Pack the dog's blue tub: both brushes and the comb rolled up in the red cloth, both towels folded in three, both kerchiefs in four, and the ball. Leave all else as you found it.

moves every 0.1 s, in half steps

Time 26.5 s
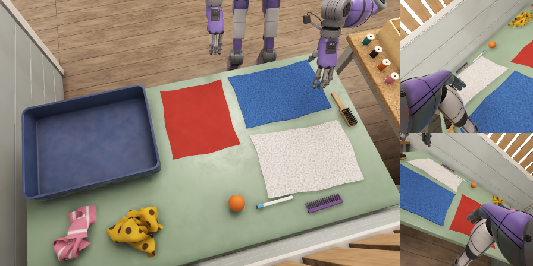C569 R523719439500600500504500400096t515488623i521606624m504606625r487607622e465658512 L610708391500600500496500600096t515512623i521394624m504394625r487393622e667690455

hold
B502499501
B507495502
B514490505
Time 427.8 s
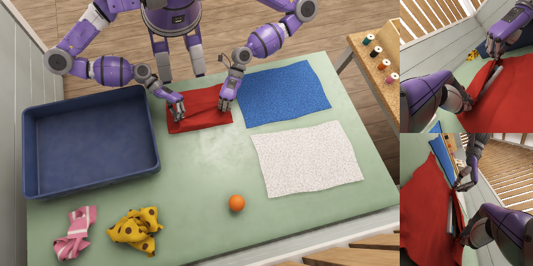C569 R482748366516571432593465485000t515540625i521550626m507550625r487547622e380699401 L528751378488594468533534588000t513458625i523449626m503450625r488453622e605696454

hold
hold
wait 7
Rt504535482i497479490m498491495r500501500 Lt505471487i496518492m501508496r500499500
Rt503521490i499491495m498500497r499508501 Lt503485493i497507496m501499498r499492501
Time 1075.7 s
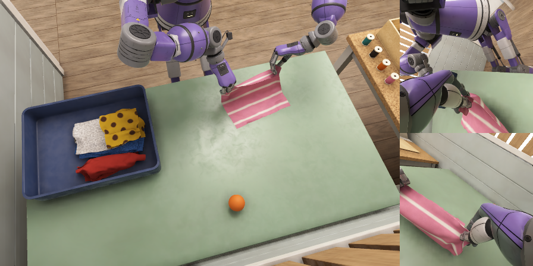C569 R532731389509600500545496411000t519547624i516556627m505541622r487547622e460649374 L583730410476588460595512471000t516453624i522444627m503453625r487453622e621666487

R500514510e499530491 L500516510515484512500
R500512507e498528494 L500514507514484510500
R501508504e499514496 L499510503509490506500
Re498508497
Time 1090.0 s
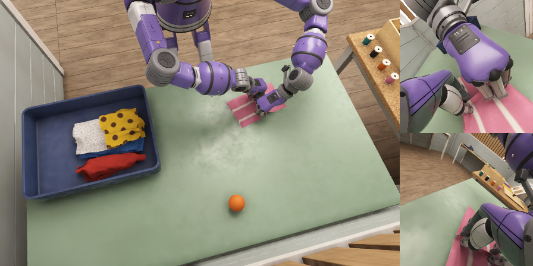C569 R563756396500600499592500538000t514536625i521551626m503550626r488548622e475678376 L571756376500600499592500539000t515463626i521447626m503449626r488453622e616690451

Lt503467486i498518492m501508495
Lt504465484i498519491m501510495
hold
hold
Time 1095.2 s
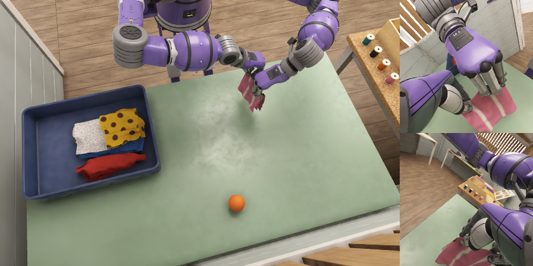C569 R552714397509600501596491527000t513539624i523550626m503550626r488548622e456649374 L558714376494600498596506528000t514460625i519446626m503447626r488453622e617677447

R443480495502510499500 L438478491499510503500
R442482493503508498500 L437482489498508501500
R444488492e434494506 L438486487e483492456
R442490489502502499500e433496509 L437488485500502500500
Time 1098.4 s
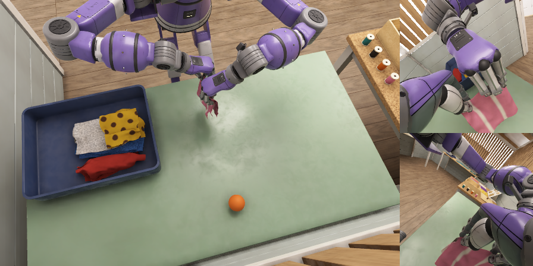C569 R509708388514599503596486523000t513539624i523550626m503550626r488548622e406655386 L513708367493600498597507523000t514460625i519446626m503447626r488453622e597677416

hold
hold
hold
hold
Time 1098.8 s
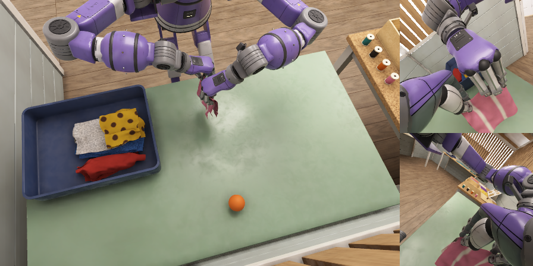C569 R509708388514599503596486523000t513539624i523550626m503550626r488548622e406655386 L513708367493600498597507523000t514460625i519446626m503447626r488453622e597677416

hold
hold
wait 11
B500497500
B500493500
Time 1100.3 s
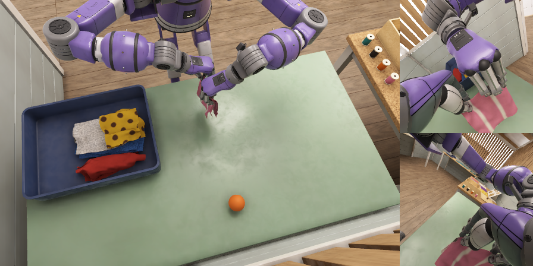C569 R508708388513599503596486523000t513539624i523550626m503550626r488548622e406655386 L513708367493600498597507523000t514460625i519446626m503447626r488453622e597677415

B500489500
B500485500
B500482500
L502500499 B500479500
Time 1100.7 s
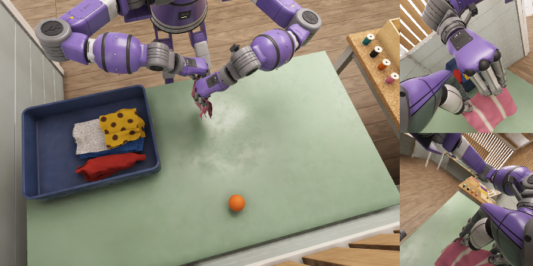C569 R502708387514599503596486523000t513539624i523550626m503550626r488548622e400655385 L507708366493600498597507523000t514460625i519446626m503447626r488453622e591677414

B500475500
B501472500
B501470499
B500469499
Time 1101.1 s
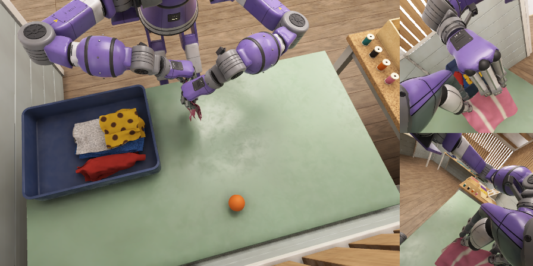C569 R491708383514599503596486523000t513539624i523550626m503550626r488548622e389655382 L495708363493600499597507523000t514460625i519446626m503447626r488453622e580677411

B500466500
B500465500
B500463500
B500462500
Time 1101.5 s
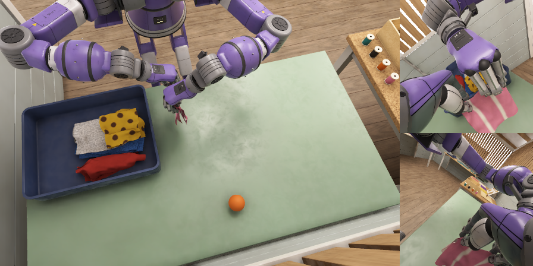C569 R476708380514599503596486522000t513539624i523550626m503550626r488548622e373655378 L481708359493600499597507523000t514460625i519446626m503447626r488453622e564677407

B500462500
B500462500
B500462500
B501463500
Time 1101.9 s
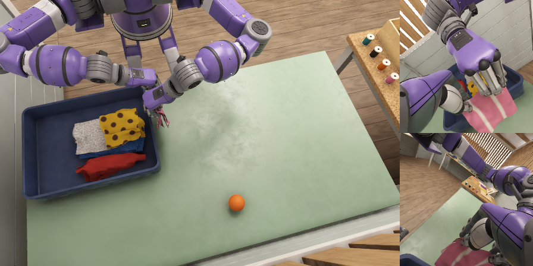C569 R459708376514599503596486522000t513539624i523550626m503550626r488548622e357655374 L464708355493600499597507523000t514460625i519446626m503447626r488453622e548677403

B501464499
B500465499
B500466500
B500470500
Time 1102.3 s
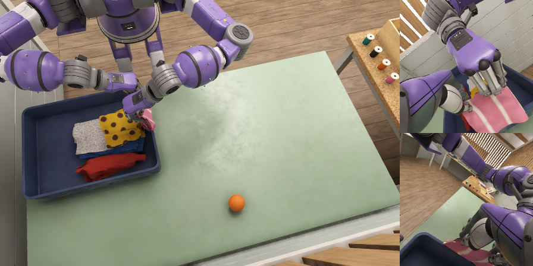C569 R444708372514599503596486522000t513539624i523550626m503550626r488548622e342655371 L449708351493600499597507523000t514460625i519446626m503447626r488453622e533677399

B500472500
B500475500
B500477500
B500481500
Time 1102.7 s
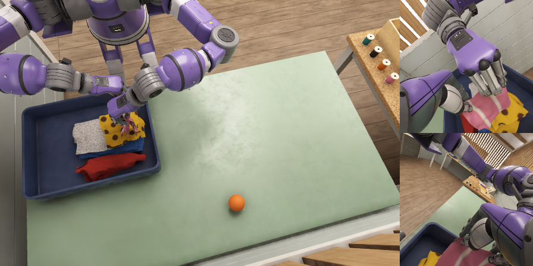C569 R433708369514599503596486522000t513539624i523550626m503550626r488548622e331655368 L438708349493600499597507523000t514460625i519446626m503447626r488453622e522677397

B500484500
B500488500
B500491500
B500495500
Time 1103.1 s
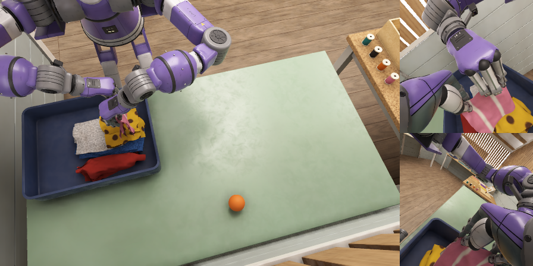C569 R428708368514599503596486522000t513539624i523550626m503550626r488548622e325655367 L432708347493600499597507523000t514460625i519446626m503447626r488453622e516677396

hold
hold
L503500501
R500500500 L500500500
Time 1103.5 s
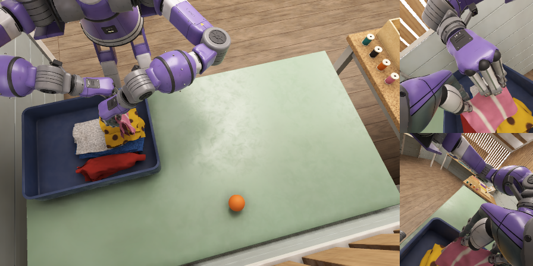C569 R427708368514599503596486522000t513539624i523550626m503550626r488548622e325655367 L432708347493600499597507523000t514460625i519446626m503447626r488453622e516677395

hold
hold
hold
hold
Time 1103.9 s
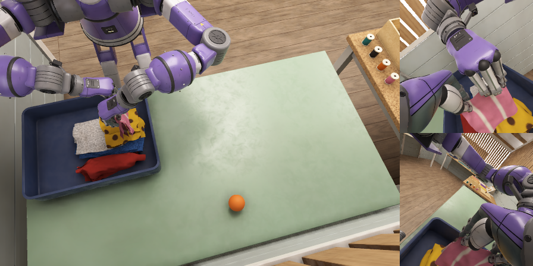C569 R427708368514599503597486522000t513539624i523550626m503550626r488548622e325655367 L432708347493600498597507523000t514460625i519446626m503447626r488453622e516677395

hold
hold
hold
hold
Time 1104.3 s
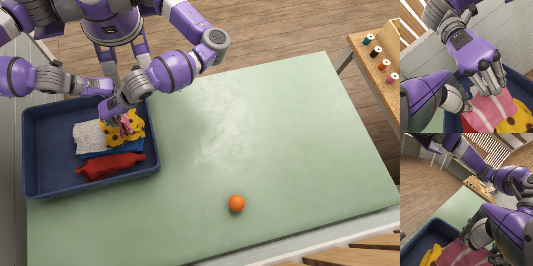C569 R427708368514599503597486522000t513539624i523550626m503550626r488548622e325655367 L432708347493600498597507523000t514460625i519446626m503447626r488453622e516677395

hold
hold
hold
hold
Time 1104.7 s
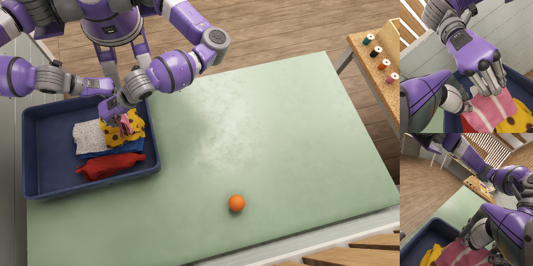C569 R427708368514599503597486522000t513539624i523550626m503550626r488548622e325655367 L432708347493600499597507523000t514460625i519446626m503447626r488453622e516677395

hold
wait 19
R498502501 L499502498
R493510500 L494510499
R484520498 L486520497
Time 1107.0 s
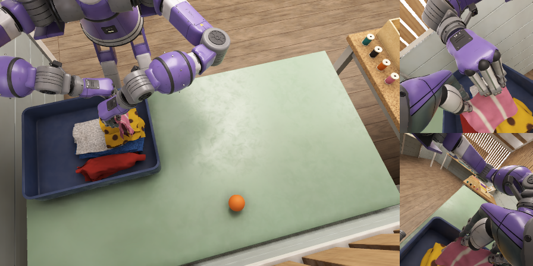C569 R426710368514599503596486522000t513539624i523550626m503550626r488548622e324656367 L431710347493600499597507523000t514460625i519446626m503447626r488453622e516677395

R481522496 L482522495501498497500
R479520497 L479520495
R473518496500498500500 L477516494501500497500
R469518494502498499500 L471516493501500497500
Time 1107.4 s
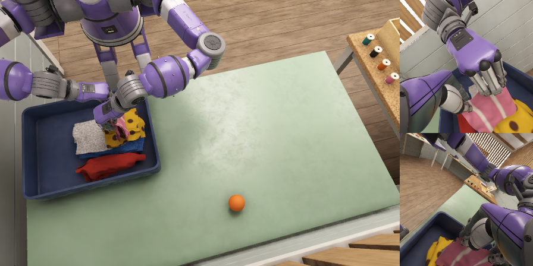C569 R421714367514599503596486523000t513539624i523550626m503550626r488548622e320659369 L426714346495600499597505523000t514460625i519446626m503447626r488453622e512679392

R467514494 L467514491499500496500
R466512492501500497500 L467512491499500496500
R466510492501500497500 L467508491499500496500
R467510494501500497500 L466508492501500497500
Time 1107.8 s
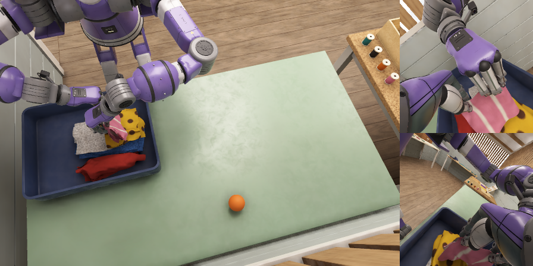C569 R414716365516599503596483523000t513539624i523550626m503550626r488548622e314663375 L419716344499600499597502523000t514460625i519446626m503447626r488453622e506679388

R467510494501500497500 L466510492501500497500
R466510492501500497500 L467510491499500496500
R466510492502500496500 L467510491501500494500e468490481
R466512492 L467512491501500494500
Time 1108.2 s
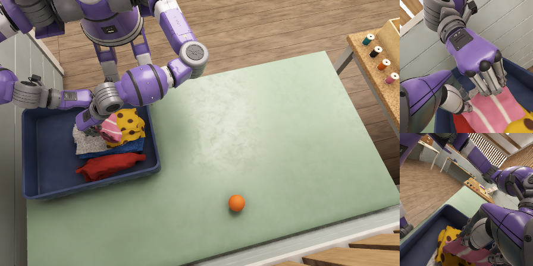C569 R406719363519598504595481523000t513539624i523550626m503550626r488548622e308666381 L411719343502600501597498523000t514460625i519446626m503447626r488453622e499678384

R466514492502500499500 L466512489
R467514494501502497500 L467512491501500494500
R467514494501502497500 L467514491501500494500
R467514494501500497500 L467512491501500494500
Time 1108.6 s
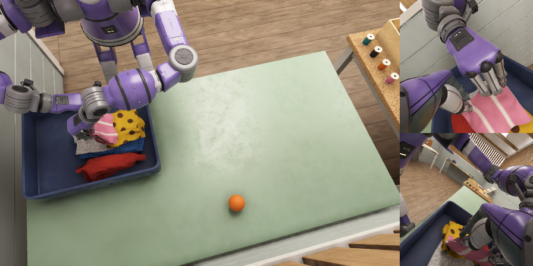C569 R399722362521598504595478522000t513539624i523550626m503550626r488548622e304668386 L404722341506600502597494523000t514460625i519446626m503447626r488453622e491678380

R467514494 L467514491501500494500
R468514492502500499500 L467514491500500493500
R466514492502500496500 L467514491500500493500
R468514492 L470512491501500494500
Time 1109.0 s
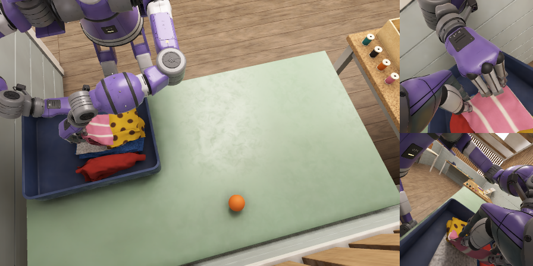C569 R392725360524597505594476522000t513539624i523550626m503550626r488548622e301670391 L397725339511599503597489523000t514460625i519446626m503447626r488453622e481678377

R481510496 L482508495
hold
hold
L502500499
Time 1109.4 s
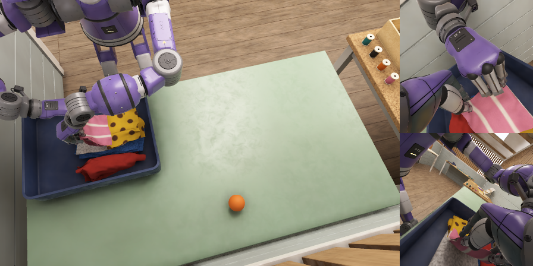C569 R391726360524597505594476523000t513539624i523550626m503550626r488548622e300670392 L395726339511599503597488523000t514460625i519446626m503447626r488453622e478678376

hold
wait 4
R492508498 L492506496501500497500
R483514497502500499500 L484514494
R478520496 L479520495499500496500
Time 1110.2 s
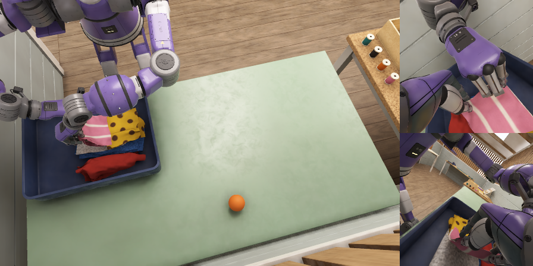C569 R389727359524597506594475523000t513539624i523550626m503550626r488548622e300670393 L394727338513599503596487523000t514460625i519446626m503447626r488453622e476679376

R478520496501500497500 L479520495501500494500
R479520497 L481518493501500494500
R481520496501500497500 L481520493499500496500
R481522496502500496500 L482520495499500496500e473496496
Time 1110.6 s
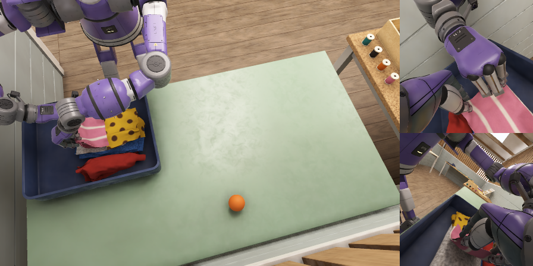C569 R385731358526596506594473523000t513539624i523550626m503550626r488548622e299671395 L389731337517599504596483523000t514460625i519446626m503447626r488453622e469680375

R481524496 L482522495501500494500
R482522498501502497500 L481520493501500494500
R482522498501502497500 L484522494501500494500
R483524497502500496500 L485522496501500494500
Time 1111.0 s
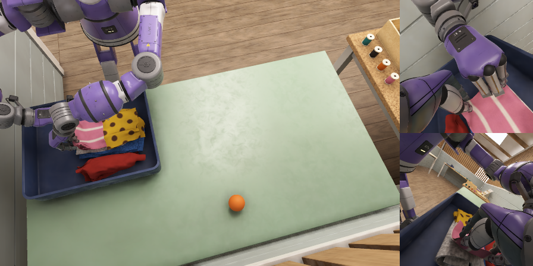C569 R381736357529596506593471522000t513539624i523550626m503550626r488548622e299672396 L385736337521598505595479523000t514460625i519446626m503447626r488453622e462680375

R483526497502500496500 L485524496501500494500
R483524497501500494500 L484524494501500494500
R484526498501500494500 L485526496501500494500
R486526497501500494500e503500493 L487526495500500493500
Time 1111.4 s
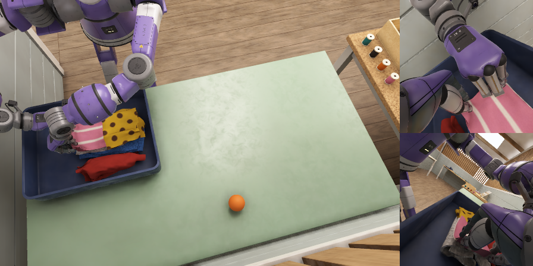C569 R377741357533594507592467522000t513539624i523550626m503550626r488548622e299674396 L382741336525597506594474522000t514460625i519446626m503447626r488453622e455682376

R489524498502500496500 L489524495500500493500
R492516498 L493514497
hold
R501502502500500500500 L502500499500500500500
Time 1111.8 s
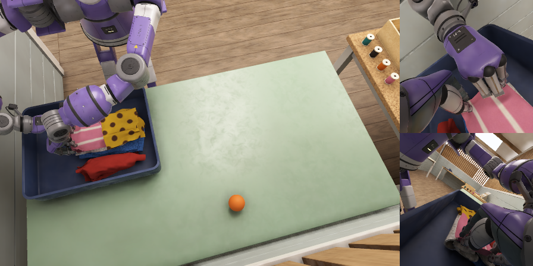C569 R376744356535593508591464521000t513539624i523550626m503550626r488548622e299674395 L380744335528596506593471522000t514460625i519446626m503447626r488453622e451683376

hold
hold
R498500501
Rt505529487i496482492 Lm501510495r500499500
Rt504520492i497490496m501497497r499504500 Lt503477490i501513494m501504496r499495500
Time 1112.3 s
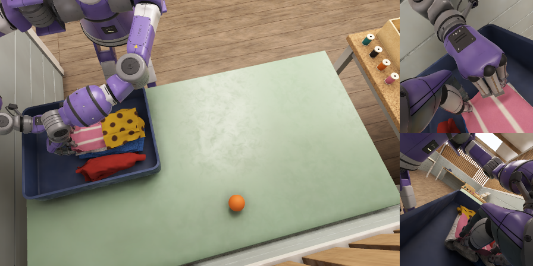C569 R376744356535593508591464522000t513539624i523550626m503550626r488548622e299674395 L380744335528596507593471522000t514460625i519446626m503447626r488453622e450683376

Rt503502498i499505500m501508499r500511500 L501498497t501497497i502498498m501494499r500490500
R500500500t502490500i499511499m501516500r500515500 Lt501511499i502486500m501487499r499478502
Rt503488500i500518500m501516500r501511499 Lt500515499i501488499m500487500r500484500
Rt501488500i500515498m500510500r500510500 Lt500514500i500490500
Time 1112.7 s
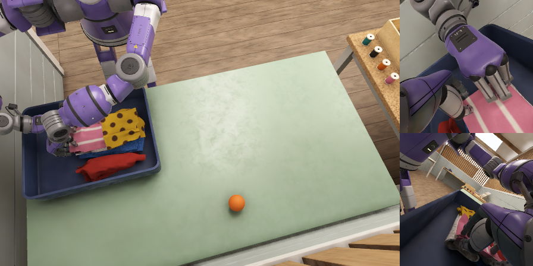C569 R375744356535593508591464522015t515531624i521559625m504564625r488562622e299674395 L381744335528596506593471522017t515468624i521435626m504436625r487434623e450683376

Rt500495500i500509500m500503500 Lt500506500i500498499m500497500
Ri500502500
Rm500499500r500501500 Li500501500
Ri500499500 Lt500499500
R500498500 L500498500
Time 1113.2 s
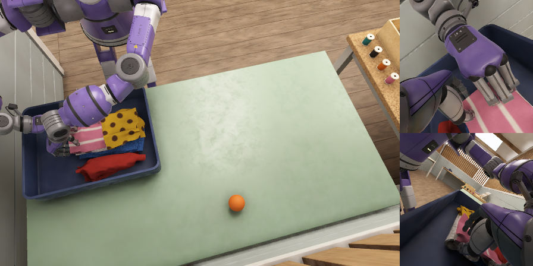C569 R376744356535593508591464521026t515526624i521567625m504567625r487567622e299674395 L381744335528596506593471522026t515474624i521433625m504433625r487433622e450683376

hold
R498498501 L498498501
R498498501
R499498498 L497498499
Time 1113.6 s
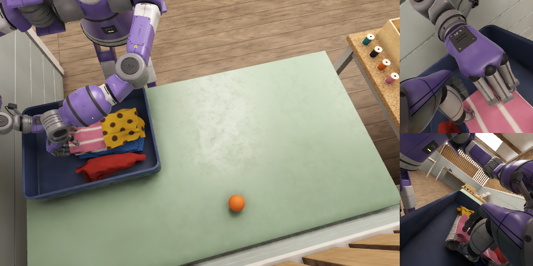C569 R375744356535593508591464522025t515526624i521567625m504567625r487567622e299674396 L380744335528596506593471522025t515473624i521433625m504433625r487433622e450683376

R499498498
L500498500
R500498500
hold
hold
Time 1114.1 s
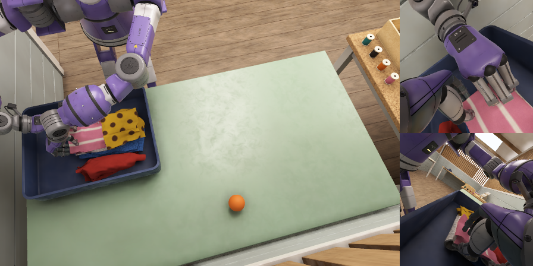C569 R375743356535593508591464522025t515526624i521567625m504567625r487567622e299674396 L380743335528596506593471522025t515473624i521433625m504433625r487433622e450682376

hold
R489496498 L491496497
R481492496501500502500 L481492496
R478488496499500503500 L476488497499500503500
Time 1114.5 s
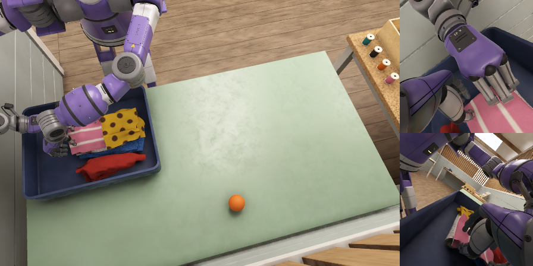C569 R373743356534594508591465521025t515526624i521567625m504567625r487567622e299673397 L378743335528596507593471522025t515473624i521433625m504433625r487433622e448682377

R482484495498500504500 L479484495499500506500
R485478496499500506500 L485476496497500507500
R486470497500500507500 L488470496497500507500
R489462498498500508500 L491462497498500508500
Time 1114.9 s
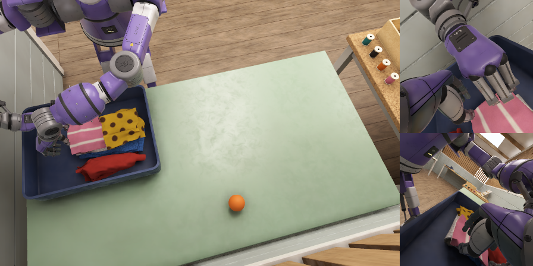C569 R369737355530595507593469522025t515526624i521567625m504567625r487567622e297672399 L374737334523597505594476523025t515473624i521433625m504433625r487433622e446680377

R493456497497500509500 L492456498498500511500
R494454499498500508500 L494452499496500512500
R497454499498500508500 L497454499498500511500e525480495
R499452498498500508500 L500454500498500511500e524478493
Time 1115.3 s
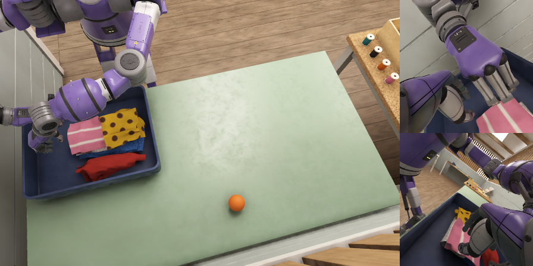C569 R368727355523597505595476522025t515526624i521567625m504567625r487567622e296670403 L373727333514599503596485523025t515473624i521433625m504433625r487433622e450677375

R499456498498500508500 L500456500498500511500e525478495
R500474500 L500472500e515484497
L502492499499500503500e506494498
hold
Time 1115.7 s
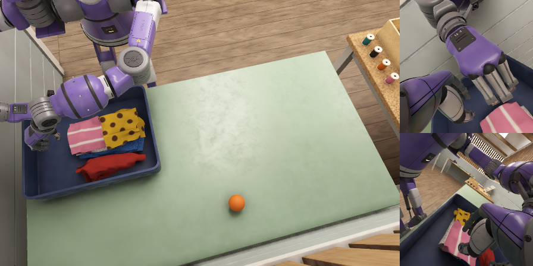C569 R367722354520598505595479522025t515526624i521567625m504567625r487567622e296669403 L373722333510599502597490523025t515473624i521433625m504433625r487433622e454674375

R500500500
hold
hold
B504500500
B516499500
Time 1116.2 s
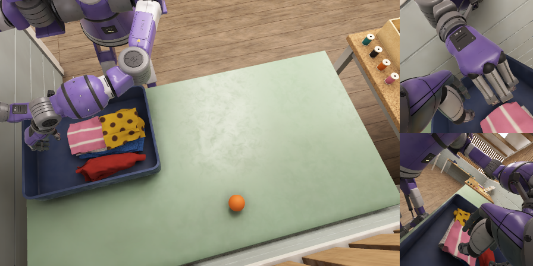C569 R368722354521598505595479522025t515526624i521567625m504567625r487567622e296669403 L373722333510599502597490523025t515473624i521433625m504433625r487433622e454674374

B532499500
B545500501
B551500501
B549499501
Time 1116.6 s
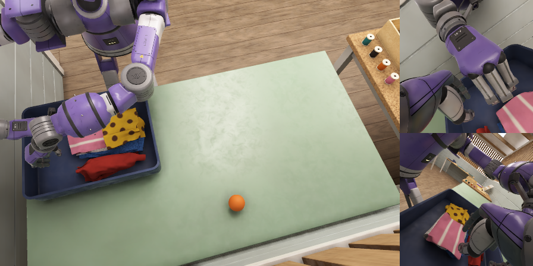C569 R372722337521598505595479522025t515526624i521567625m504567625r487567622e300669386 L377722315510599502597490523025t515473624i521433625m504433625r487433622e458674357

L498498504 B540499500
B524500500
hold
hold
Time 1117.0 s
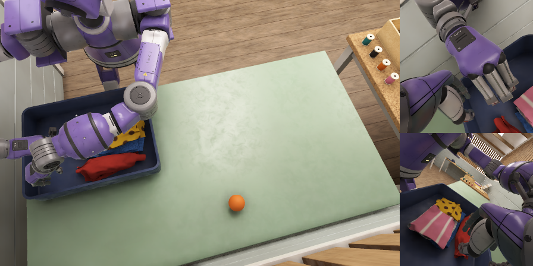C569 R374722324520598505595479522025t515526624i521567625m504567625r487567622e302669374 L379722303510599503597490523025t515473624i521433625m504433625r487433622e461674346

hold
hold
hold
hold
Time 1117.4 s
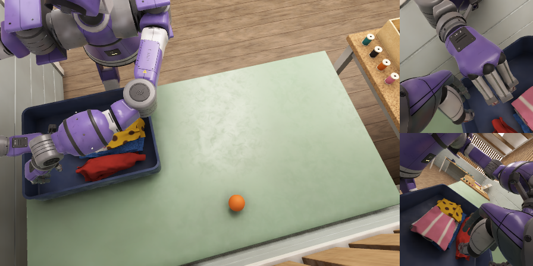C569 R374722326521598505595479522025t515526624i521567625m504567625r487567622e302669375 L379722305510599502597490523025t515473624i521433625m504433625r487433622e461674346

hold
hold
hold
R494494506500502500500 L535490495498490504500t500503500i500497500m500498500r500497500
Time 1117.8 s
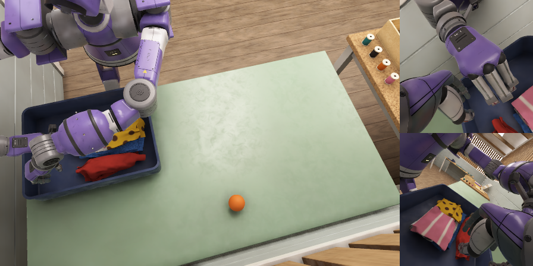C569 R374722326521598505595479522025t515526624i521567625m504567625r487567622e302669375 L379722305510599502597490523025t515473624i521433625m504433625r487433622e461674346

R488486515500504500500 L571480491497482507500t500509500i500491500m500492500r500492500
R486482519500504500500 L589476488497478509500t500514500i500486500m500487500r500487500
R486484519500504500500 L585478491497478509500t500516500i500484500m500484500r501486500
R485484517500504500500 L585480491498478508500t500517500i500483500m500483500r500484500e591490513
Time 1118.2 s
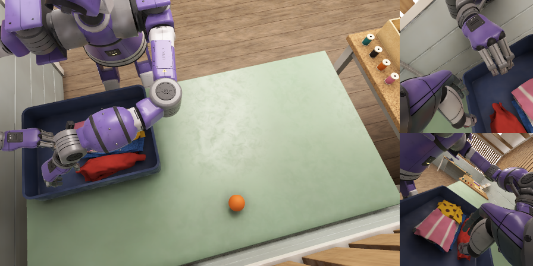C569 R371719329521598504596479519025t515526624i521567625m504567625r487567622e300669381 L396717302503600500592497538052t515486624i521419625m504420625r487420622e481673347

R484484516500504500500 L583480490497480507500t500517500i500483500m500483500r500482500
R485484517 L586482488497480507500t500512500i500489500
R486486519500502500500 L586486488499480506500
R485488517 L586490488499480506500
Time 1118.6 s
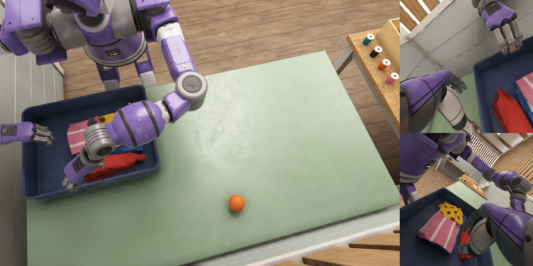C569 R368715333521598503596479517025t515526624i521567625m504567625r487567622e299669387 L414713300498600498585502552085t515503624i521403625m504403625r487402622e499672352

R485488517501502502500 L584492489498482504500
R483490518501502502500 L585496491499482503500e561496533
R483490518500502500500 L584498489499482503500e558492536
R483490518 L584500489498484501500e550500534
